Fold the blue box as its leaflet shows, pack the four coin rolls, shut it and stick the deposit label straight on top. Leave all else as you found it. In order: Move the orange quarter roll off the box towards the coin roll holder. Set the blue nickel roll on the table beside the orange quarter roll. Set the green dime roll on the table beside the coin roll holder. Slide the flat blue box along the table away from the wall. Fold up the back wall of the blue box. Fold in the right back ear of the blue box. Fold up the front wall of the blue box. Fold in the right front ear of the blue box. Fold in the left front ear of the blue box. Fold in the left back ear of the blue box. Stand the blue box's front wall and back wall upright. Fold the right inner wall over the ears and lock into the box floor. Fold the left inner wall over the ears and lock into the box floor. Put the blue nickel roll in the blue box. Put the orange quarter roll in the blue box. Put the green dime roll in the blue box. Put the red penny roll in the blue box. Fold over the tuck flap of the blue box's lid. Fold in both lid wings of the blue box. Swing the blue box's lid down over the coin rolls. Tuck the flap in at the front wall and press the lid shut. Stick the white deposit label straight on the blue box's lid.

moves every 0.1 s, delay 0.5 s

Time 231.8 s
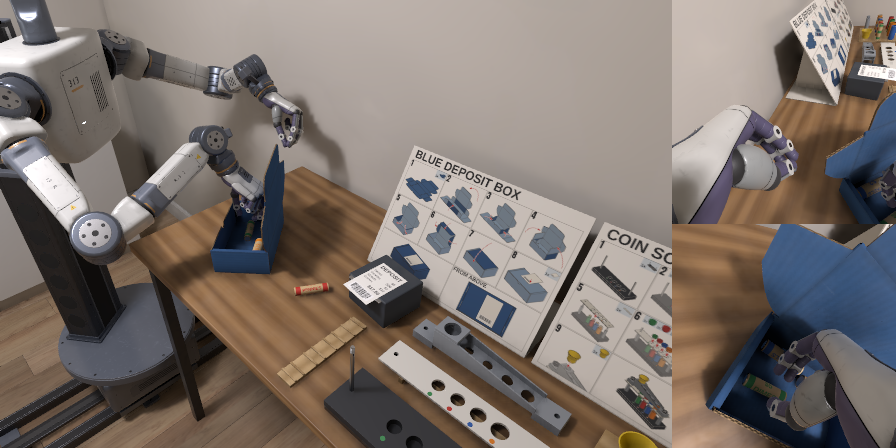C535 R444669507481598501598519495026t514526624i524567625m506567625r490539559l479540554e379647447 L468642548501586449401508512000t516457624i523447625m506450625r490459561l479460555e404634642

R485497436503498499500r500500502l500500501
R488497438504497498500r500500502
R493498441504497498500
R504499448504497498500
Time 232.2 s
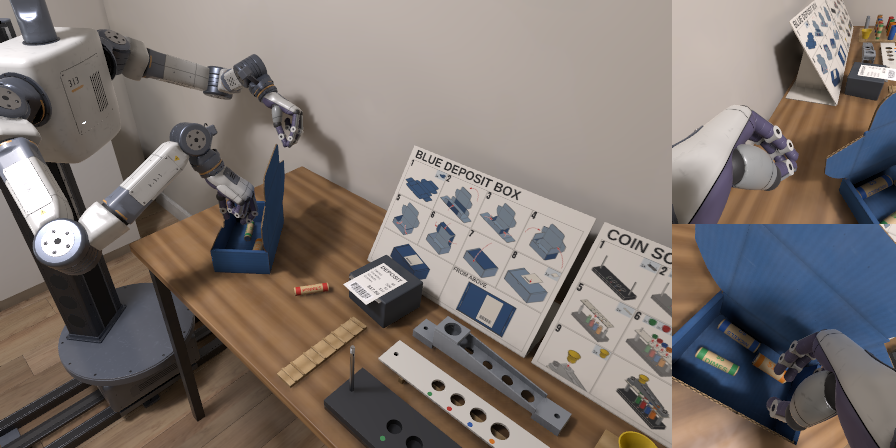C535 R440661483482598504598518497027t514526624i524567625m506567625r490540563l479539558e367642430 L468641548501586449401508512000t516457624i523447625m506450625r490459561l479460555e404634642

R518502456505497498500
R535505467507496497500
R549508477508495496500t501492500i500508500m500508500
R558510485508494496500t501480500i500520500m500520500
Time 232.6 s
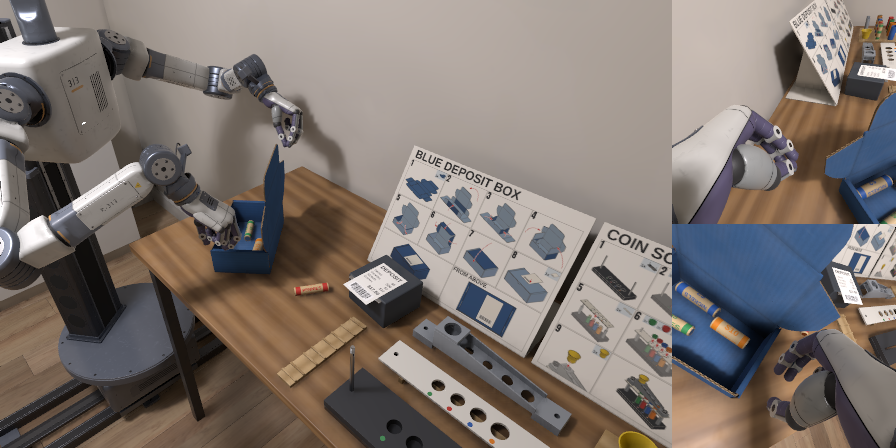C535 R435660458484598508599516502027t514526624i524567625m506568625r490540566l479539559e349635416 L468641548501586449401508512000t516457624i523447625m506450625r490459561l479460555e404634642

R562512493507494496500t500470500i500530500m500526501
R563514500507495496500t500475500i500524500m500527500
R560516505506496496500t500484500i500513500
R553515508505496496500t500492499i500505500
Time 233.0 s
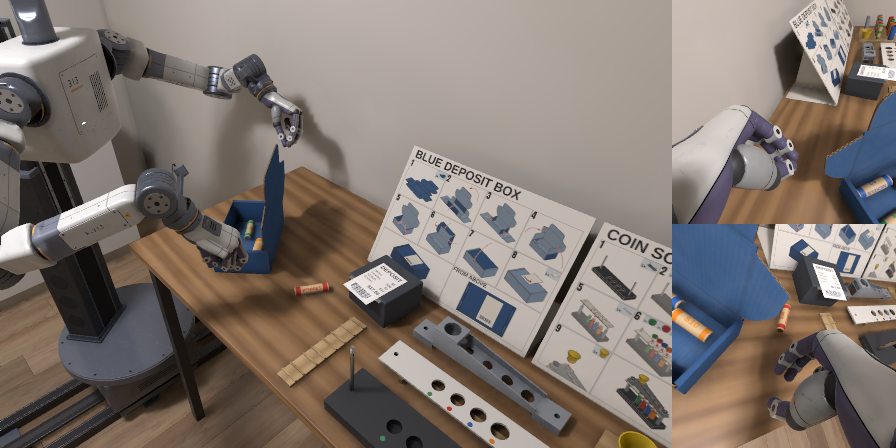C535 R448661443488598517599511509029t515525624i524569625m506569625r490540566l479539559e352635418 L468641548501586450401508512000t516457624i523447625m506450625r490459561l479460555e404634642

R543513509504497497500i500504500
R538511509504497497500
R525508507
R511503504
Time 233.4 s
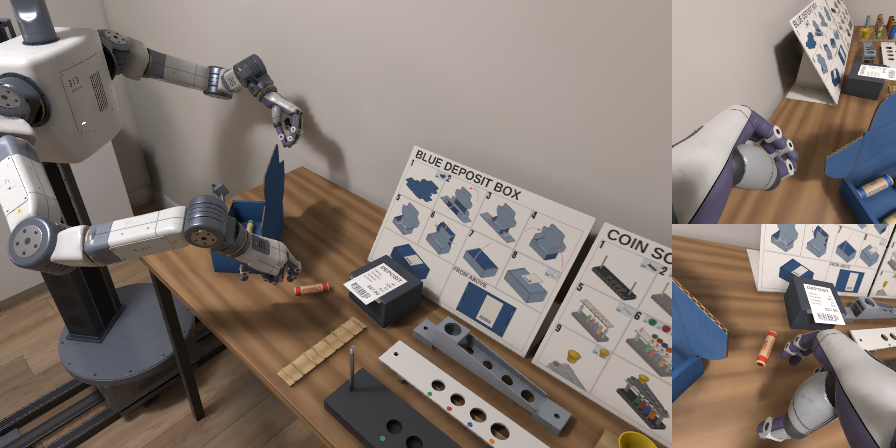C535 R473667442491596527598505517089t515495625i524598625m506599625r490540566l479539559e374635431 L468641548501586450401508512000t516457624i523447625m506450625r490459561l479460555e404634642

hold
hold
hold
R500509511
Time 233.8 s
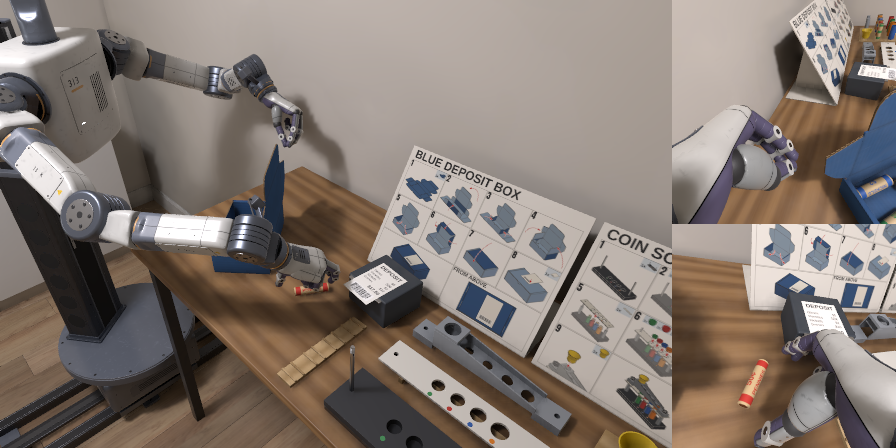C535 R488672446493594532598500522096t515491624i524603625m506602625r490540566l479539559e390627444 L468642548501586450401508512000t516457624i523447625m506450625r490459561l479460555e404634642

R501518520
R500524520500499500500
R501523512
R500524506
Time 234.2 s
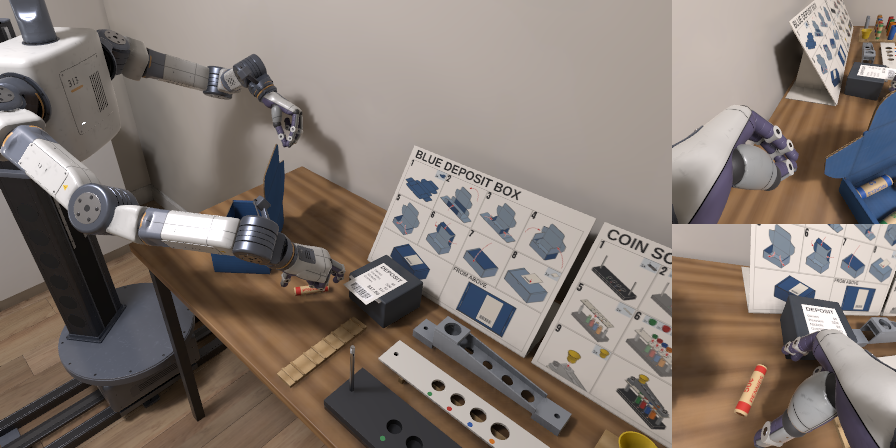C535 R488672446493595532598500521096t515491624i524602625m506602625r490540566l479539559e390627444 L468641548501586450401508512000t516457624i523447625m506450625r490459561l479460555e404634642

R500521502
R500514501
hold
hold
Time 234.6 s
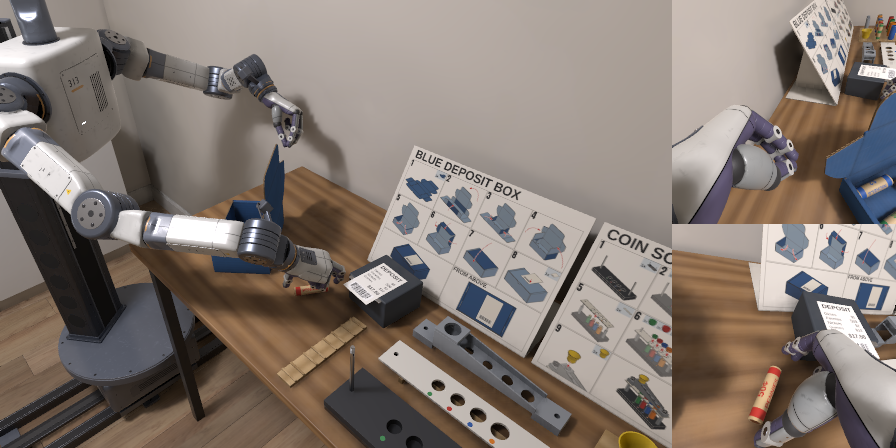C535 R488680452493595532597500522096t515491624i524602625m506602625r490540566l479539559e389632447 L468641548501586450401508512000t516457624i523447625m506450625r490459561l479460555e404634642

Rt500507500i500497500m500494500
hold
Rt500506500i500497499
Rt500506500i500496499m500494500
